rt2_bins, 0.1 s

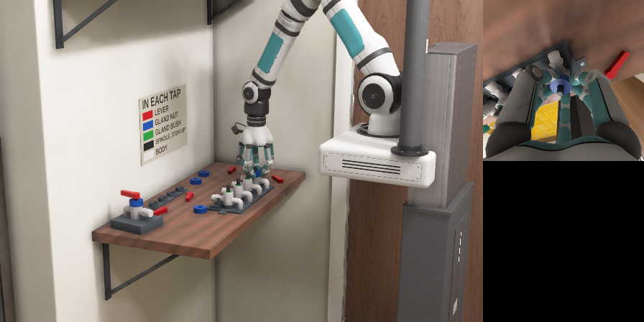R 494 -105 56, 0 -1 -100, -96 -28 0, 27, tips 0 -23 148, 19 2 144, 13 14 144, -10 20 145, -26 -5 147. Base. Camera -485 1873 666, 45 -86 -25, -89 -46 0

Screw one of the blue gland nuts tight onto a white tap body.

0 128 128 128 128 128 128 235 128 128 128 129 124 131 128 129 129 128 128 128 128 128 128 128 128 128
